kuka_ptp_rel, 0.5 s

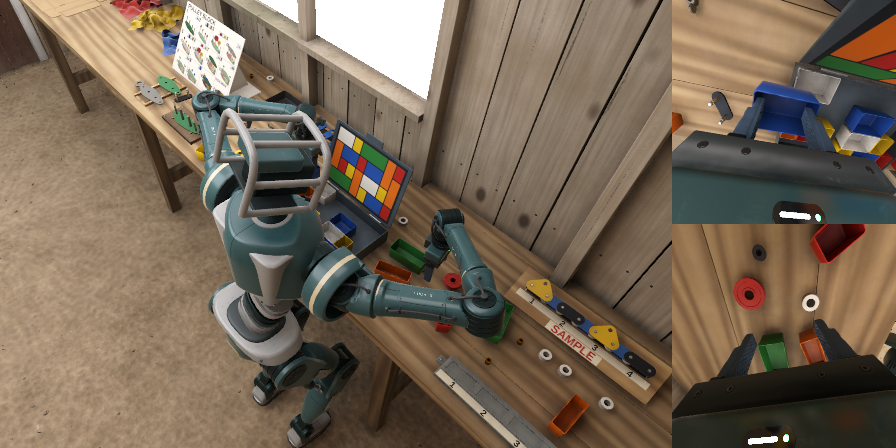R joints 116 62 -119 120 -82 79 -46, 387 -265 107, 0 0 -100, -98 -18 0, 82. L joints 110 69 -106 123 -83 88 -128, 373 287 131, 1 1 -100, -1 -100 -1, 53. Torso joints 381. Base. Camera -382 -656 1274, 44 46 -77, 73 -68 1

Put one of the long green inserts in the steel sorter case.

R: PTP_REL {A1 0.52, A2 13.81, A3 -0.90, A4 -14.61, A5 -2.77, A6 5.20, A7 -31.08}
L: PTP_REL {A1 -2.89, A2 -13.29, A3 -1.45, A4 7.77, A5 -2.35, A6 -6.89, A7 20.38}
L: GRIP(56.6)
